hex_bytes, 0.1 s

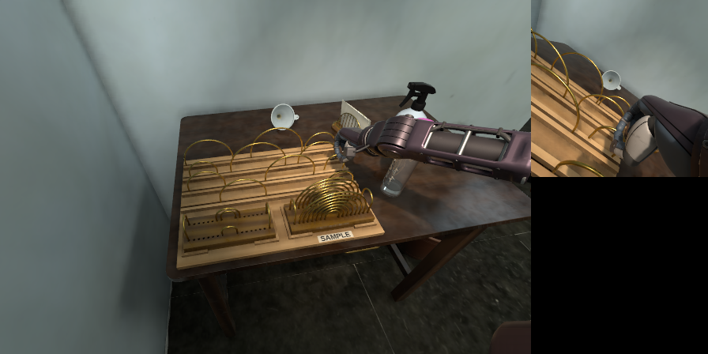R 186 423 488, -16 97 18, -17 -21 96, 0, tips 15 33 90, 16 44 91, 6 37 56, -8 34 50, -18 33 45. Base. Head -12 46. Camera 1247, 0 72 70, 100 0 0

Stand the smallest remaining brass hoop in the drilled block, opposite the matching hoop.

8DD7C1774800800800FFF8008008008008008008018017EE800800800800800800800800800800800
